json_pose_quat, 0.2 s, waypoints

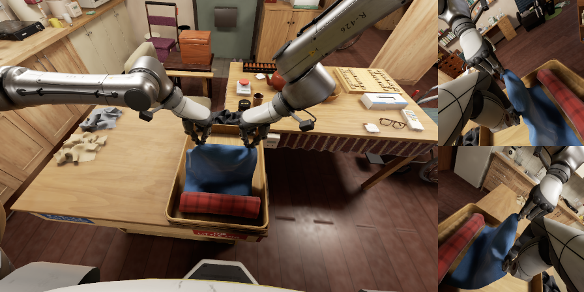R 493 -65 211, 0 0 -100, 9 100 0, 0, tips 17 41 134, 18 55 135, 7 49 68, -11 47 60. L 496 90 211, -1 0 -100, -5 100 0, 0, tips 17 -42 135, 18 -56 136, 7 -49 67, -11 -46 60. Base. Camera 132 6 637, 63 4 -78, 7 -100 0
{"right": {"position": [0.493, -0.065, 0.211], "rotation": [0.001, -0.047, -0.999, 0.000], "gripper": 0.000, "thumb": [0.017, 0.041, 0.134], "index": [0.018, 0.055, 0.135], "middle": [0.007, 0.049, 0.068], "ring": [-0.011, 0.047, 0.060]}, "left": {"position": [0.496, 0.090, 0.211], "rotation": [0.003, 0.024, -1.000, 0.000], "gripper": 0.000, "thumb": [0.017, -0.042, 0.135], "index": [0.018, -0.056, 0.136], "middle": [0.007, -0.049, 0.067], "ring": [-0.011, -0.046, 0.060]}, "base": [0.000, 0.000, 0.000]}

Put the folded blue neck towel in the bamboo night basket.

{"right": {"position": [0.510, -0.066, 0.201], "rotation": [-0.001, -0.047, -0.999, 0.000], "thumb": [0.021, 0.079, 0.115], "index": [0.025, 0.020, 0.114], "middle": [0.007, 0.048, 0.068]}, "left": {"position": [0.514, 0.090, 0.201], "rotation": [0.002, 0.024, -1.000, 0.000], "thumb": [0.022, -0.082, 0.114], "index": [0.026, -0.019, 0.114]}}
